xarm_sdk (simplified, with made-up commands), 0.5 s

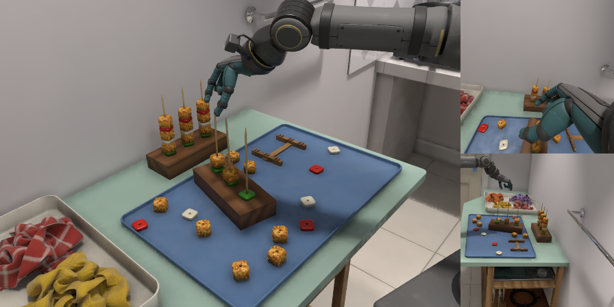R 501 306 261, 11 49 -86, 98 -19 2, 32, tips 13 8 105, 13 70 106, 5 36 62. Base. Camera -141 634 578, 75 -42 -51, -51 -86 -5
arm.set_servo_cartesian([500.8, 305.7, 260.5, 178.9, -30.2, 79.8])
arm.set_gripper_position(337)
arm.move_thumb(12.8, 8.5, 104.8)
arm.move_index(13.2, 69.7, 105.9)
arm.move_middle(5.5, 36.3, 62.2)
base.move(0.0, 0.0, 0.0)

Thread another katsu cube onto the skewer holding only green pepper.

arm.set_servo_cartesian([466.6, 349.2, 157.6, 178.4, -22.1, 73.2])
arm.set_gripper_position(342)
arm.move_thumb(12.7, 8.6, 104.8)
arm.move_index(13.2, 69.9, 105.9)
arm.move_middle(5.5, 36.3, 61.9)
base.move(0.1, -0.2, 0.0)
